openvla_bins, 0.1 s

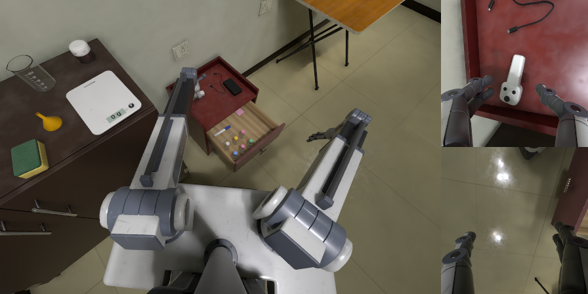R 508 -1 915, -1 42 91, -79 -56 25, 126, tips 0 -75 146, 12 74 147, -12 74 147. L -150 -339 1114, -2 0 100, 53 85 1, 68, tips 0 43 146, 12 -42 147, -12 -42 147. Camera 1130, 0 -42 -91

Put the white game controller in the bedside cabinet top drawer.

128 131 135 128 128 128 255 128 128 128 128 128 128 128 128 128 128 128 128 128 128 128 137 128 128 128 128 128 128 128 128 128
